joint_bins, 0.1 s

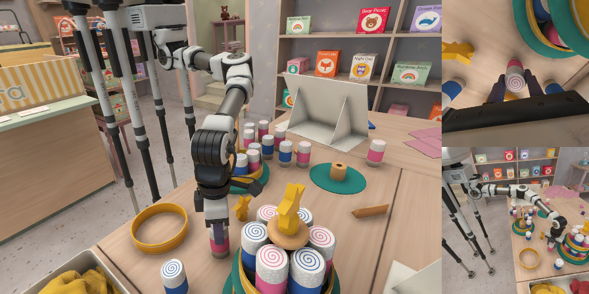R joints 3 87 101 65 88 79 -111, 761 -372 841, 0 -1 -100, 68 -73 0, 39. Torso joints 675. Base. Camera 1026 -643 1274, -58 66 -49, 77 63 -6

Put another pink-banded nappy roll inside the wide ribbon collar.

128 128 128 128 128 128 128 72 128 128 128 128
